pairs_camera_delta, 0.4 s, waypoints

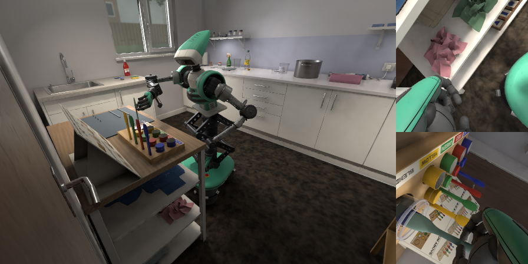R -362 -133 1015, -81 47 -35, 55 38 -74, 2, tips 18 34 107, 19 56 108, 7 45 63, -10 43 56, -22 41 51. L 75 267 1287, 41 70 58, 79 -59 15, 12, tips 17 -28 107, 18 -67 108, 6 -43 74, -10 -40 66, -22 -39 59. Base. Camera 1347, -3 -89 -46

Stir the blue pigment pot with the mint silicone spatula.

R: position x=+0 y=+4 z=+1 grip=-2 thumb thumb_x=+0 thumb_y=+3 thumb_z=-2 index index_x=+1 index_y=-5 index_z=-3 middle middle_x=+0 middle_y=+0 middle_z=+0 ring ring_x=+0 ring_y=+0 ring_z=+1 little little_x=+0 little_y=+0 little_z=+0 | L: position x=+0 y=+0 z=+0 thumb thumb_x=+0 thumb_y=+0 thumb_z=+0 index index_x=-1 index_y=+0 index_z=+0 middle middle_x=+0 middle_y=+0 middle_z=+0 ring ring_x=+0 ring_y=+1 ring_z=+0 little little_x=+0 little_y=+0 little_z=+0 | base forward=+0 left=+0 turn_left=+0.0
